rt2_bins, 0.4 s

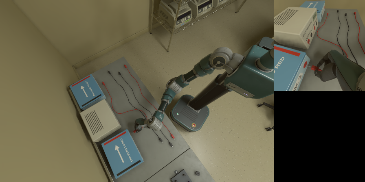R 617 -341 49, 61 5 -79, -37 -87 -34, 3, tips 16 33 124, 16 58 125, 6 44 65, -10 42 58, -21 41 52. Base. Camera 669 -237 1077, -27 -27 -92, -62 79 -5

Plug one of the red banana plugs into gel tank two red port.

0 130 127 128 129 129 129 255 128 128 128 128 128 128 128 128 128 128 128 128 128 128 128 128 128 128
